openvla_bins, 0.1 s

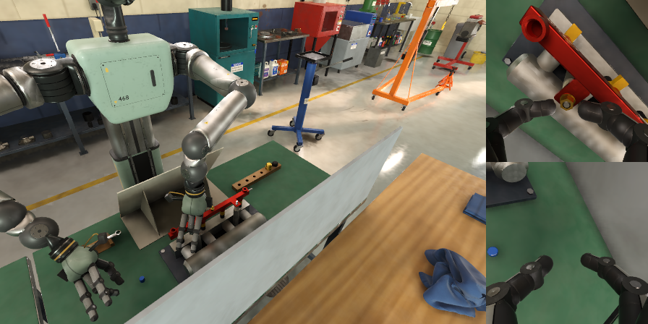R -347 337 665, 68 69 25, 24 11 -96, 30, tips 0 -25 144, 23 102 129, 0 23 146, -23 101 131. L -158 220 829, -7 86 51, 15 -50 85, 21, tips 0 20 129, 23 -103 129, 0 -19 130, -23 -103 129. Base. Camera 833, 5 -79 -61

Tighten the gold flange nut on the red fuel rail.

128 128 128 128 128 128 62 128 128 128 128 128 128 128 128 128 128 128 128 128 128 128 128 127 127 23 128 128 128 128 128 128 128 129 128 128 128 128 128 128 128
